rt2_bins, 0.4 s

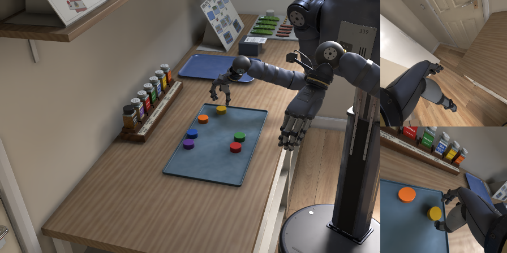R 202 -530 926, 0 0 -100, -2 -100 0, 56, tips 15 11 124, 24 82 125, 6 82 125, -10 40 66, -22 39 60. L 565 84 1205, 0 0 -100, -100 0 0, 96, tips 15 12 123, 21 -106 124, 4 -106 125, -13 -107 122, -28 -104 102. Base. Camera 1422 618 1882, -56 -63 -54, -71 70 -7

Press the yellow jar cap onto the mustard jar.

0 128 128 102 128 128 129 116 128 132 128 128 126 128 128 126 128 128 128 128 128 128 128 128 128 128 128 128 128 0 128 128 128 128 128 128 128 128 128 128 128 128 128 128 128 128 128 128
